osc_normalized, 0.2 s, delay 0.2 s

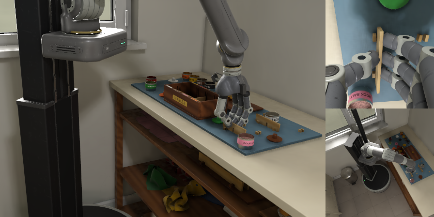R 590 86 52, 7 8 -99, 67 74 11, 0, tips 0 -12 175, 30 10 177, 0 10 178, -30 10 177. Base. Camera 737 -1137 516, -30 90 -33, 94 33 4

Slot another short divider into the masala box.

[-0.146, 0.168, 0.209, -0.011, -0.007, -0.260, 1.00, 0.000, 0.000, 0.000, 0.000, 0.000, 0.000, 0.000, 0.000, 0.000, 0.000, 0.000, 0.000, 0.000, 0.000, 0.000]
